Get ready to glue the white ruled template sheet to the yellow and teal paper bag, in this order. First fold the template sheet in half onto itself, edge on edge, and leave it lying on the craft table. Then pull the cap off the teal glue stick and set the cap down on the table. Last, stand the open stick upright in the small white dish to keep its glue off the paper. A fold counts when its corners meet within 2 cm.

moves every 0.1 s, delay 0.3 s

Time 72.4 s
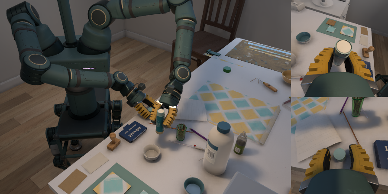C537 R505672460574557464456500410047e397612448 L512647412461553425411500545025e536570516

R466472484500502501500 L493503487500480499500
R459480478500502500500 L492504487500480499500
R455486474500503500500 L492507487500480500500
R454487472500503500500 L492510487500480500500
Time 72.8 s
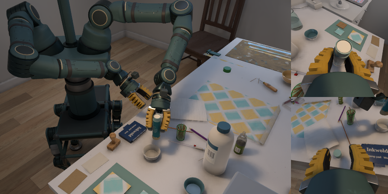C537 R497656459573557464456500410047e390601444 L508648407484553417402499518025e539585520

R455488473500503500500 L494515491499485500500
R454489473500503500500 L496520495499491499500
R454489473500503500500 L498523498500495499500
R459489476500502500500 L499521499
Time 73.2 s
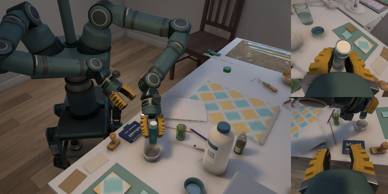C537 R479650448572557461452500412047e372594439 L505651401508554416400499491025e538604517

R473493484 L500518500
R489497494 L500514500
R500500500 L501512500
L500511500
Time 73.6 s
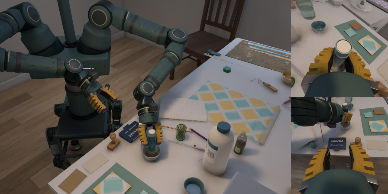C537 R460645438571557458449500414047e352587439 L504660400514553416401500484025e535615515

L499506500
R500500500 L500502500
hold
hold
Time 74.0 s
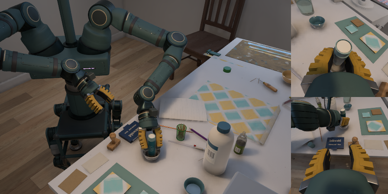C537 R459645437571557458449500414047e349586439 L504665400513553416401500484025e534618515

L500501500500500500531
hold
hold
hold
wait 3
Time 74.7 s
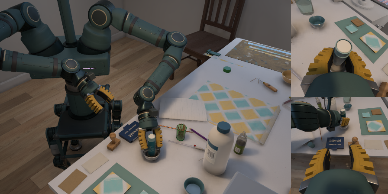C537 R459645437571557458449500414047e349586439 L504665400513553416401500484032e534619515

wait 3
L500497505
L499490512
L498483518
L497480519
